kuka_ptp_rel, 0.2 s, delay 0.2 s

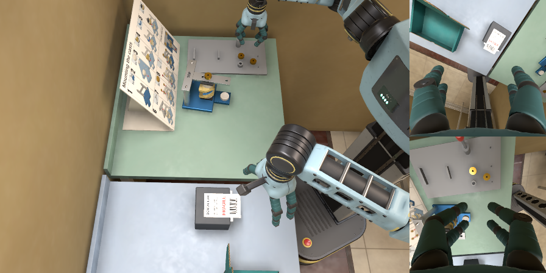R joints -51 42 64 121 -112 105 21, 220 -532 204, 2 1 -100, -83 56 -1, 33, tips 19 -25 131, 19 25 131, -19 25 131, -19 -25 131. L joints 109 13 -94 70 -73 97 -33, 518 32 386, 0 0 -100, 0 -100 0, 112, tips 19 66 131, 19 -66 131, -19 -66 131, -19 66 131. Torso joints 851. Camera 774 197 1139, -22 -42 -88, -90 43 2

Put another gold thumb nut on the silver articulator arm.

R: PTP_REL {A1 0.08, A2 -2.30, A3 -4.94, A4 -3.01, A5 -3.70, A6 -5.65, A7 -2.51}
R: GRIP(33.2)
L: PTP_REL {A1 0.01, A2 -0.08, A3 0.00, A4 -0.09, A5 0.01, A6 0.03, A7 -0.01}
